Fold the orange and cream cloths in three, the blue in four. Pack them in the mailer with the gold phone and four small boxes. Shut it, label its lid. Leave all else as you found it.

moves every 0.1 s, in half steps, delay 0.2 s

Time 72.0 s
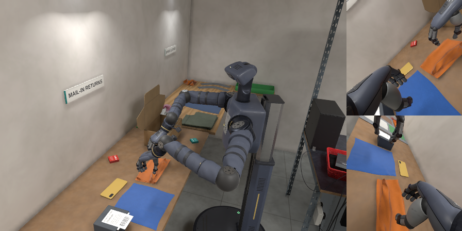C524 R482707567500600501420501440048t515515624i521578625m504578625r487579622l472581609e525650659 L477692503500600500586500449041t515481625i521425626m504425625r488425622l472423609e559652441

R477516466498468500500 L499486452
R479526466498470502500 L501496468
R479532466498470502500 L504500476
R479532466498472502500e491518460 L504500476
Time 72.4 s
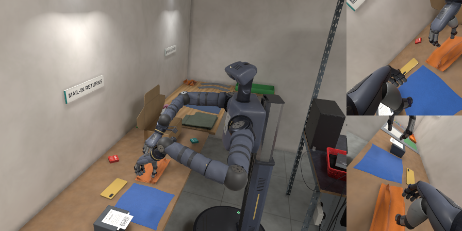C524 R477710560500600500437500423050t515514624i521579625m504580625r487580622l472581609e523652652 L476688493500600500587500451042t515482625i521425626m504425625r488424622l472423609e564649439

R479530466498472502500 L503500474
R481530466498470502500 L503498474
R481532466500470500500 L503498474
R481532468500474500500 L504500476
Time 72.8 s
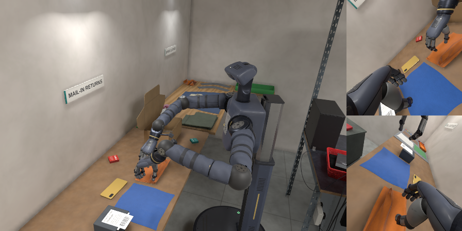C524 R473716553500600499453499412050t515514624i521579625m504580625r487580622l472581609e522655646 L477689488500600500587500451042t515482625i521425626m504425625r488424622l472423609e567648438

R490534480498484502500 L502500486
R496538494
R500540502
R500536502
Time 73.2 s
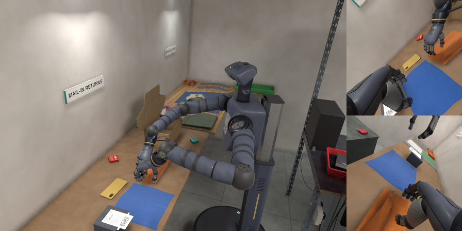C524 R470724548500600498467498406050t515514624i521579625m504580625r487580622l472581609e522663636 L477689484500600500587500451042t515482625i521425626m504425625r488424622l472423609e569647437

R500522500
hold
hold
hold
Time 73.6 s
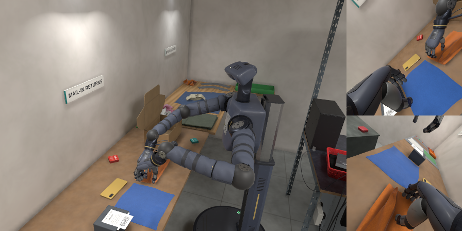C524 R470730548499600498467498406050t515514624i521579625m504580625r487580622l472581609e523667634 L477688484500600500587500451042t515482625i521425626m504425625r488424621l472423609e569647437

hold
L500500500
R500502500
R500504500
R500508500
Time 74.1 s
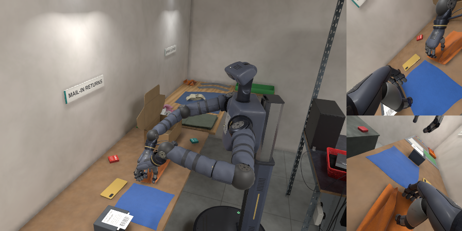C524 R470730548499600498467498406050t515514624i521579625m504580625r487580622l472581609e523667634 L477688484500600500587500451042t515482625i521425626m504425625r488424622l472423609e569647437

R500508500
R500508500
R500506500
R500504500
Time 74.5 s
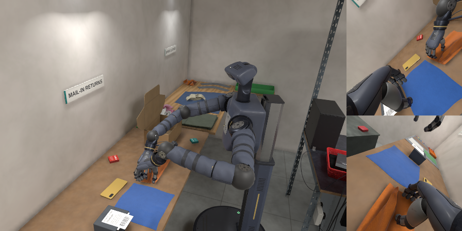C524 R470731548499600498467498406050t515514624i521579625m504580625r487580622l472581609e523668634 L477688484500600500587500451042t515482625i521425626m504425625r488424622l472423609e569647437

R500504502
R502504502
hold
R500504500
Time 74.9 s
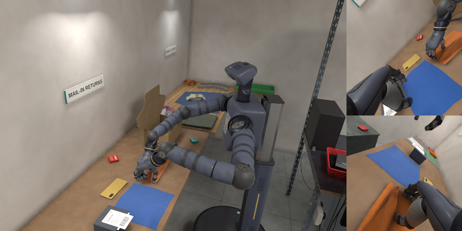C524 R470732548499600498467498406050t515514624i521579625m504580625r487580622l472581609e523669634 L477688484500600500587500451042t515482625i521425626m504425625r488424622l472423609e569647437

R500506500
hold
Rt500500501i500501501
R500506500
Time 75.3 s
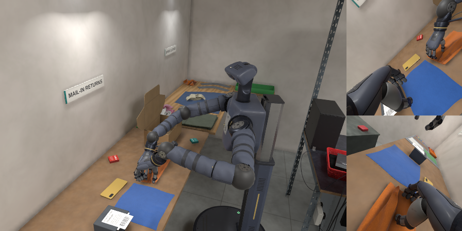C524 R470733548499600498467498406050t515514624i521579625m504580625r487580622l472581609e524669634 L478688484500600500587500451042t515482625i521425626m504425625r488424622l472423609e569647437

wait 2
Rt500504500i500495500m500496501r500496500l500496500
Rt500505500i500494500r500495500l500495500
R500508502m500495500r500495500l500495500
Rt500505500i500494500m500494500r500495500l500495500
Rt500505500i500493500m500494500r500495500l500495500
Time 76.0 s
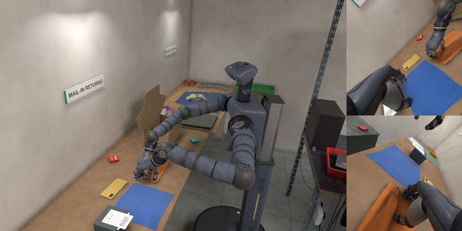C524 R470732548499600498467498406044t515516625i521574626m504576626r487576622l472577609e523669633 L478688484500600500587500451042t515482625i521425626m504425625r488424622l472423609e569647437

Rt500505500i500493500m500495500r500495500l500495500
Rt500506500i500493500m500494500r500494500l501495500
R502510500t500506499i500493499m500494499r500494500l501495500
Rt500507499i500492499r500494500l500495500
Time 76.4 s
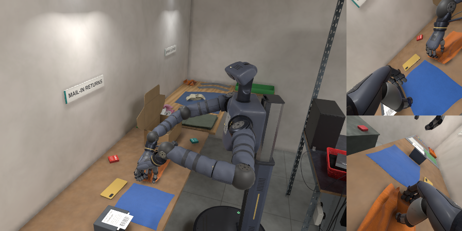C524 R470732548499600498467498406035t515518625i521568626m504570626r487570622l472571609e523669634 L478688484500600500587500451042t515482625i521425626m504425625r488424622l472423609e569647437

Rt500507500i500493500m500495500r500494500l500495500
R500508502i500495500m500496500r500494500l500495500
Rt500506500i500494500m500496501r500494500l500495500
Rt500508499i500493499m500495500r500494500l500495500
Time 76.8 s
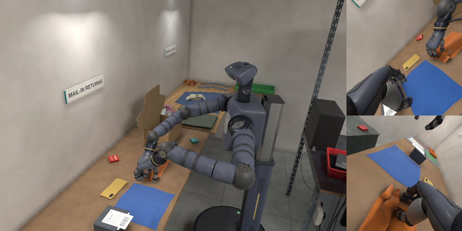C524 R470732548499600498467498406023t515524625i521560626m504563625r487562622l472565609e523669634 L478688484500600500587500451042t515482625i521425626m504425625r488424622l472423609e569647437

Rt500508499m500495500r500494500l500495500
Rt500507500i500493500m500495500r500494500l500495500
Rt501507500m500495500r500494500l500495500
Rt501507500i500493499m500495500r500494499l500495500
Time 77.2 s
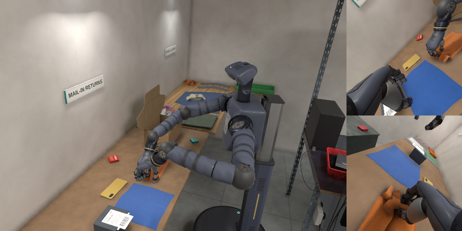C524 R470732548499600498467498406013t514528625i521555626m504558625r487555622l472558609e523669634 L478688484500600500587500451042t515482625i521425626m504425625r488424622l472423609e569647437

R502510500i500492498m500494500r500494499l500495500
Rt500504499m500494500l500495500
Rm500494500l501495500
Rt501508498i499499499m500499499
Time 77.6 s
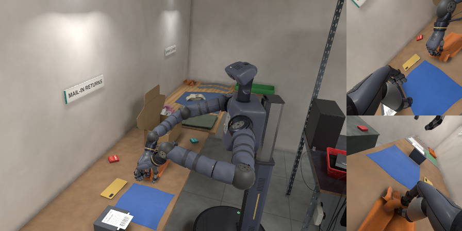C524 R470732548499600498466498406007t514530626i521550626m504553626r487549621l472553609e524669634 L478688484500600500587500451042t515482625i521425626m504425625r488424622l472423609e569647437

Rt502520495i499493498m500497498
Rt504531489i498488495m501495496l500499500
Rt505537484i498483492m501492495
Ri498482492m501491495
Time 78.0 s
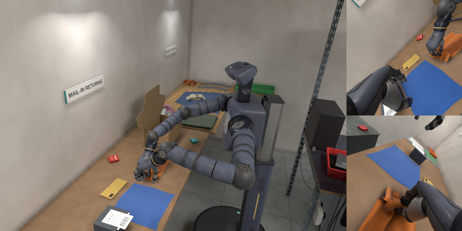C524 R470732548499600498467498406003t514532625i521550625m504551626r487547621l473549609e523669633 L478688484500600500587500451042t515482625i521425626m504425625r488424622l472423609e569647437

hold
hold
hold
R500498502
R502494504
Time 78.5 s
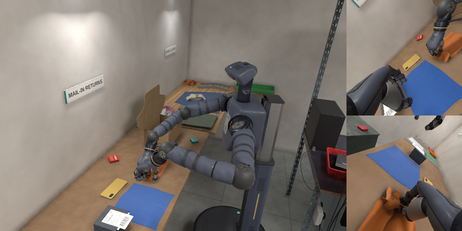C524 R470732548499600498467498406001t515534625i521549625m505552625r487547621l472549609e524669634 L478688484500600500587500451042t515482625i521425626m504425625r488424622l472423609e569647437

R502490504
R502484504
R504476510
R504472516
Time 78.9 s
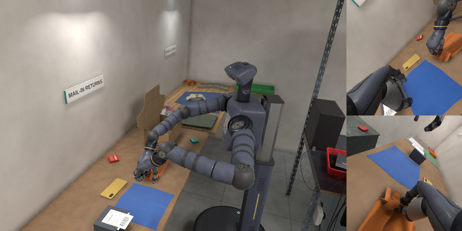C524 R470731548499600498467498406001t515534625i521549625m505552625r487548621l472549609e523668635 L477689484500600500587500451042t515482625i521425626m504425625r488424622l472423609e569647437

R506472518
R506474518
R506472518
R506472520
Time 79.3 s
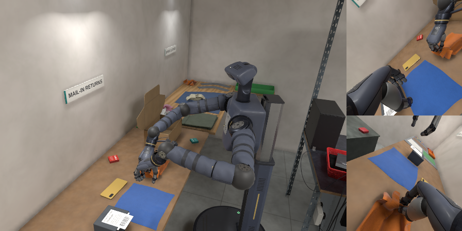C524 R472725551499600498467498406001t515534625i521549625m505552625r487548621l472549609e523666639 L477688484500600500587500451042t515482625i521425626m504425625r488424622l472423609e569647437

R506472518
R506472518
R506472518
R506474520e498476520
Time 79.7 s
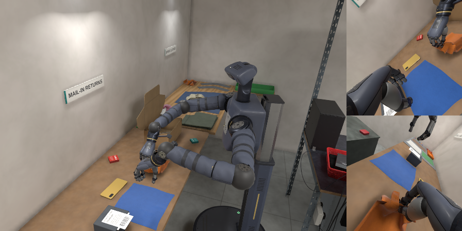C524 R473719555499600498467498406001t515534625i521549625m505552625r487548621l472549609e523663644 L477688484500600500587500451042t515482625i521425626m504425625r488424622l472423609e569647437

R506474520e498478518
R506472520
R508472518
R506472518
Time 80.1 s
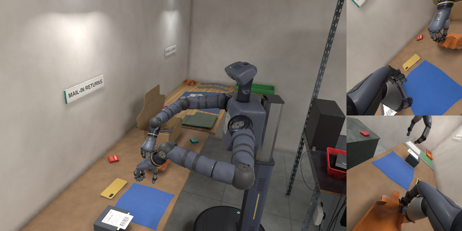C524 R474713560499600498467498406001t515534625i521549625m505552625r487548621l472549609e524658651 L477688484500600500587500451042t515482625i521425626m504425625r488424622l472423609e569647437

R504472518
R504474518
R504484510
hold
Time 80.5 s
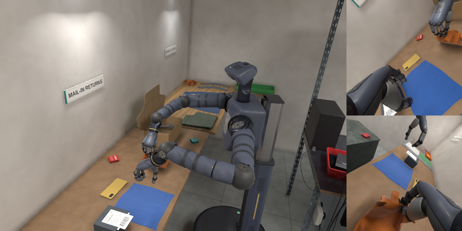C524 R475707563499600498467498406001t515534625i521549625m505552625r487548621l472549609e524656654 L477688484500600500587500451042t515482625i521425626m504425625r488424622l472423609e569647437

R500500500
hold
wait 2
R502484512
R502468524
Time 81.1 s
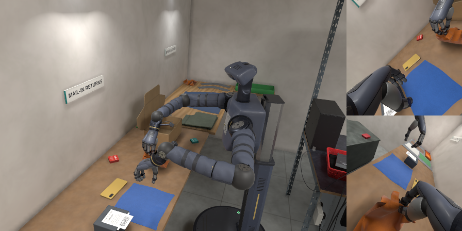C524 R476706564499600498467498406001t515534625i521549625m505552625r487548621l472549609e524655655 L477688484500600500587500451042t515482625i521425626m504425625r488424622l472423609e569647437

R503460530
R505462528
R503460526
R503462528
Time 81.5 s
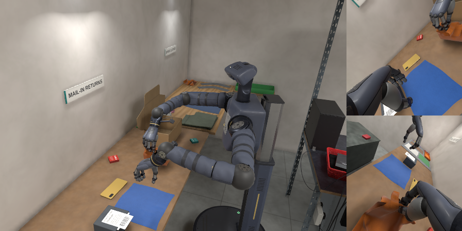C524 R476700569499600498467498406001t515534625i521549625m505552625r487548621l472549609e526651660 L477688484500600500587500451042t515482625i521425626m504425625r488424622l472423609e569647437

R505462526e508478522
R505462528e508472522
R505462528e508476520
R503462528
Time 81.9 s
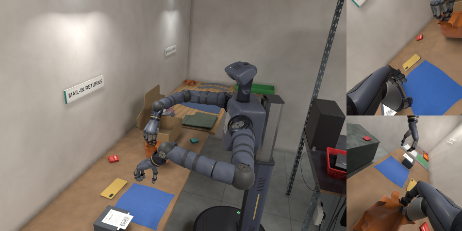C524 R477692574499600498467498406001t515534625i521549625m505552625r487548621l472549609e527648664 L477688484500600500587500451042t515482625i521425626m504425625r488424622l472423609e569646437

R503460526
R503462528
R501462526
R499464526
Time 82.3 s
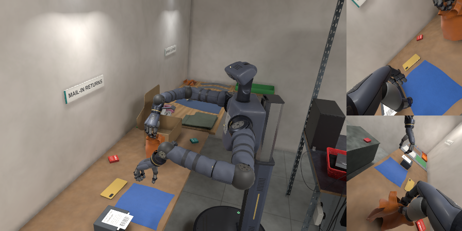C524 R478683581499600498467498406001t515534625i521549625m505552625r487548621l472549609e530643670 L477688484500600500587500451042t515482625i521425626m504425625r488424622l472423609e569647437

R498464524
R498464524
R499464526
R499464526
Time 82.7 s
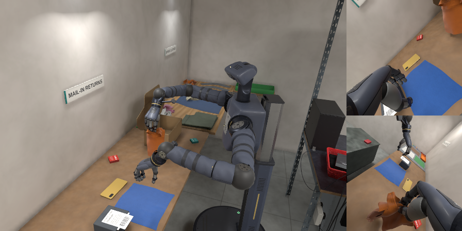C524 R477676585499600498467498406001t515534625i521549625m505552625r487548621l472549609e531641672 L477688484500600500587500451042t515482625i521425626m504425625r488424622l472423609e569647437

R499464526
R499464526
R498462524
R498464524e506478506
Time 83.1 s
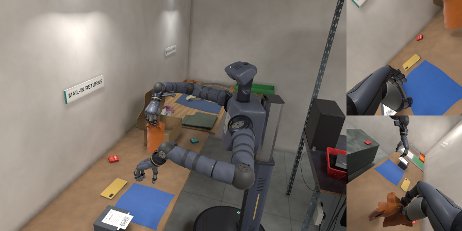C524 R477667592499600498467498406001t515534625i521549625m505552625r487548621l472549609e533637675 L477688484500600500587500451042t515482625i521425626m504425625r488424622l472423609e569647437

R498464524e508478508
R499464526
R499464526
R499466528
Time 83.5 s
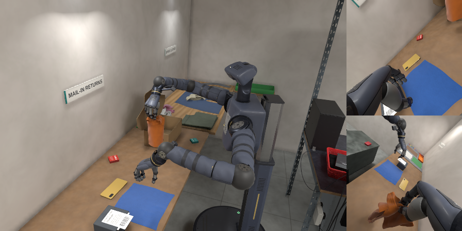C524 R477659597499600498467498406001t515534625i521549625m505552625r487548621l472549609e535633676 L477688484500600500587500451042t515482625i521425626m504425625r488424622l472423609e569647437

R503474534
R505482542
R505488548
R503488548
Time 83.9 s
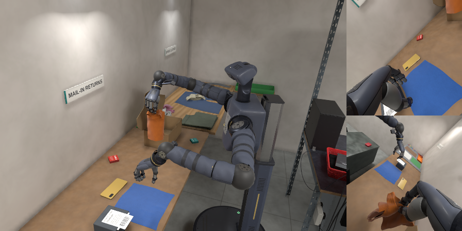C524 R477653604499600498467498406001t515534625i521549625m505552625r487548621l472549609e538632679 L477689484500600500587500451042t515482625i521425626m504425625r488424622l472423609e569647437

R503488548
R505488546e518492520
R505488546
R505488548
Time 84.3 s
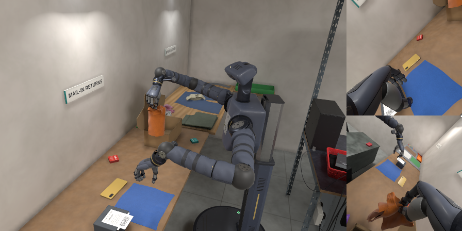C524 R477650614499600498467498406001t515534625i521549625m505552625r487548621l472549609e542632684 L477688484500600500587500451042t515482625i521425626m504425625r488424622l472423609e569647437

R505490548
R505490548502500498500
R509494546
R513498546
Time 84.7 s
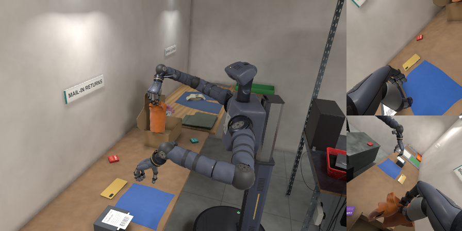C524 R479648625499600498467498406001t515534625i521549625m505552625r487548621l472549609e545632688 L477688484500600500587500451042t515482625i521425626m504425625r488424622l472423609e569647437

R515502546
R515502548
R515500548e526500521
R515500546e528502521
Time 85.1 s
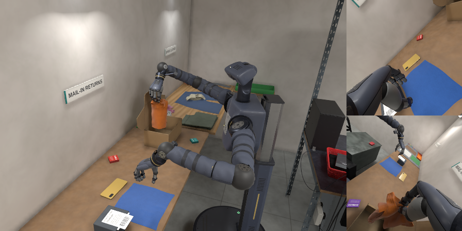C524 R481648635500600499467499406001t515534625i521549625m505552625r487548621l472549609e550633692 L477688484500600500587500451042t515482625i521425626m504425625r488424622l472423609e569647437

R515500546e526504519
R515502546e524504518
R513500548
R513500548
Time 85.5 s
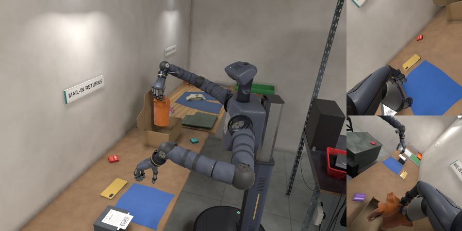C524 R484648645500600499467499406001t515534625i521549625m505552625r487548621l472549609e556634697 L477688484500600500587500451042t515482625i521425626m504425625r488424622l472423609e569647437

R515502546
R515502546
R515500546
R515500546
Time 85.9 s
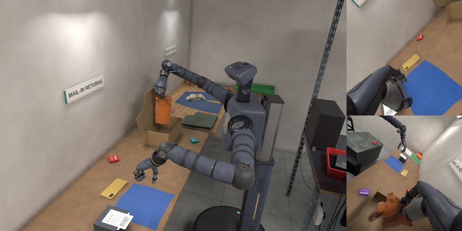C524 R488648655500600499467499406001t515534625i521549625m505552625r487548621l472549609e560635700 L477688484500600500587500451042t515482625i521425626m504425625r488424622l472423609e569647437

R515502548
R513502546
R511502536
R508504524
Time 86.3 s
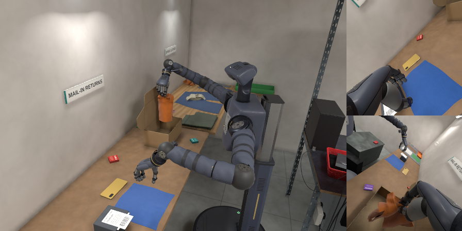C524 R490649664500600499467499406001t515534625i521549625m505552625r487548621l472549609e564636702 L477688484500600500587500451042t515482625i521425626m504425625r488424621l472423609e569647437

R506506518
R506506518e514500506
R506506518e514496506
R506504520
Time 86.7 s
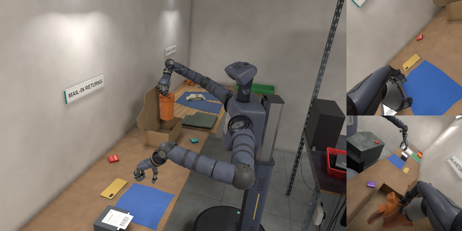C524 R492650671500600499467499406001t515534625i521549625m505552625r487548621l472549609e567636704 L477688484500600500587500451042t515482625i521425626m504425625r488424621l472423609e569647437

R506504520
R506506518
R504504510
hold
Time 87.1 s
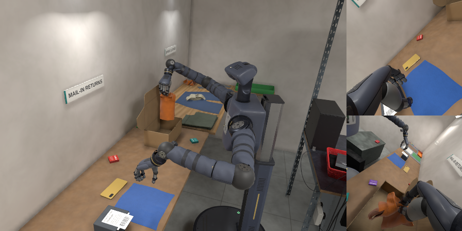C524 R494651674500600499467499406001t515534625i521549625m505552625r487548621l472549609e569636704 L477688484500600500587500451042t515482625i521425626m504425625r488424622l472423609e569647437

hold
hold
hold
hold
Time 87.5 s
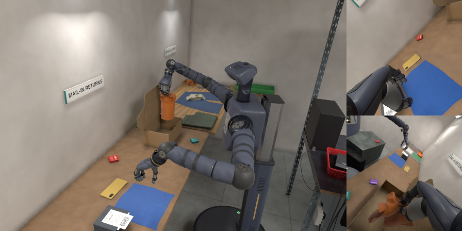C524 R494651676500600499467499406001t515534625i521549625m505552625r487548621l472549609e569637705 L477688484500600500587500451042t515482625i521425626m504425625r488424622l472423609e569647437

hold
hold
hold
hold
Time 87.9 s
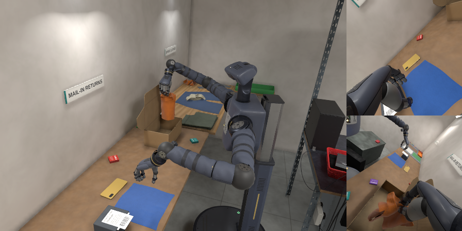C524 R494651676500600499467499406001t515534625i521549625m505552625r487548621l472549609e569637705 L477688484500600500587500451042t515482625i521425626m504425625r488424622l472423609e569647437

hold
hold
hold
hold
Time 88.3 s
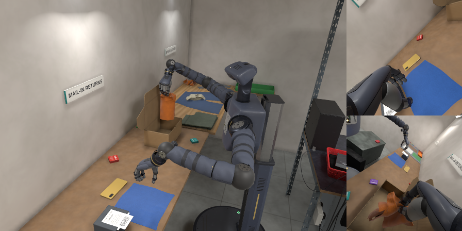C524 R494651676500600499467499406001t515534625i521549625m505552625r487548621l472549609e569637705 L477688484500600500587500451042t515482625i521425626m504425625r488424622l472423609e569647437

hold
hold
hold
hold
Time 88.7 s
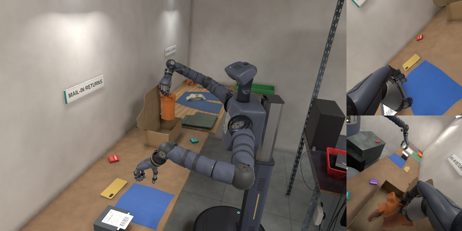C524 R494651676500600499467499406001t515534625i521549625m505552625r487548621l472549609e569637705 L477688484500600500587500451042t515482625i521425626m504425625r488424622l472423609e569647437

hold
hold
hold
hold
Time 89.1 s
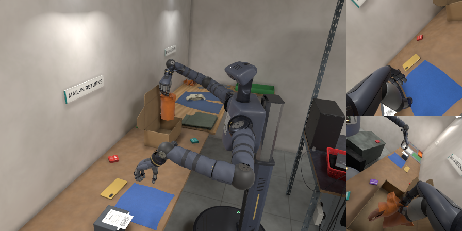C524 R494651676500600499467499406001t515534625i521549625m505552625r487548621l472549609e569637705 L477688484500600500587500451042t515482625i521425626m504425625r488424622l472423609e569647437

hold
hold
hold
hold
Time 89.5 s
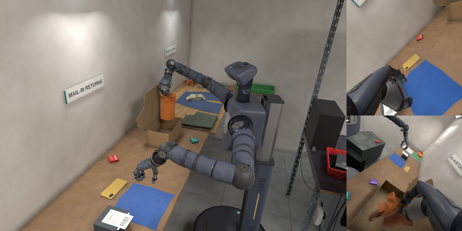C524 R494651676500600499467499406001t515534625i521549625m505552625r487548621l472549609e569637705 L477688484500600500587500451042t515482625i521425626m504425625r488424622l472423609e569647437

hold
hold
hold
hold
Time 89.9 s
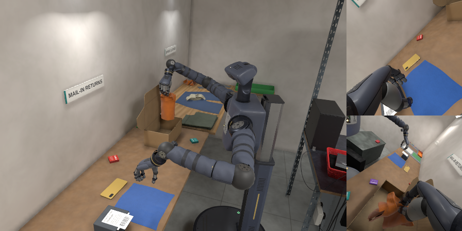C524 R494651676500600499467499406001t515534625i521549625m505552625r487548621l472549609e569637705 L477688484500600500587500451042t515482625i521425626m504425625r488424622l472423609e569647437

hold
hold
hold
hold
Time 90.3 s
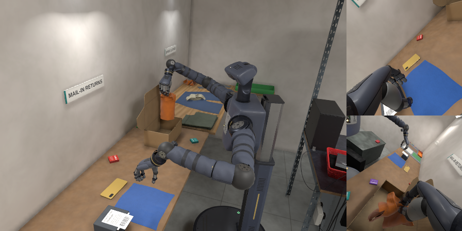C524 R494651676500600499467499406001t515534625i521549625m505552625r487548621l472549609e569637705 L477688484500600500587500451042t515482625i521425626m504425625r488424622l472423609e569647437

hold
hold
hold
hold
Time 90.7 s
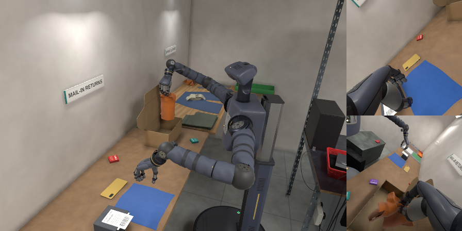C524 R494651676500600499467499406001t515534625i521549625m505552625r487548621l472549609e569637705 L477688484500600500587500451042t515482625i521425626m504425625r488424622l472423609e569647437

hold
hold
hold
hold
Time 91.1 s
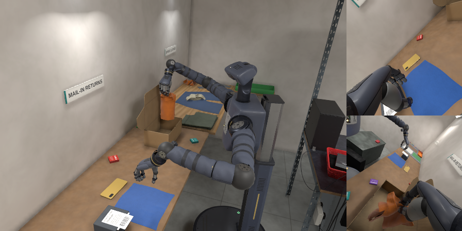C524 R494651676500600499467499406001t515534625i521549625m505552625r487548621l472549609e569637705 L477688484500600500587500451042t515482625i521425626m504425625r488424622l472423609e569647437

R502514504
R502528506
R502534508
R502534510
R502534510
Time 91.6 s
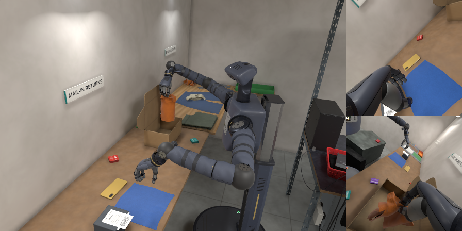C524 R494656677500600499467499406001t515534625i521549625m505552625r487548621l472549609e571639705 L477688484500600500587500451042t515482625i521425626m504425625r488424622l472423609e569647437

R500534508
R500534508
R502534508
R504528510
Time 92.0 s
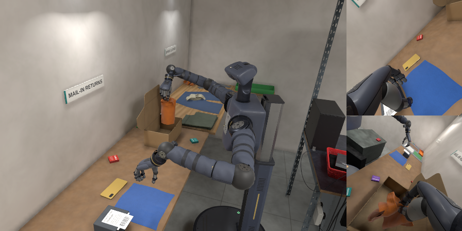C524 R495664678500600499467499406001t515534625i521549625m505552625r487548621l472549609e573641706 L477688484500600500587500451042t515482625i521425626m504425625r488424622l472423609e569647437

R504524512
R504522512
R504522512
R504522512
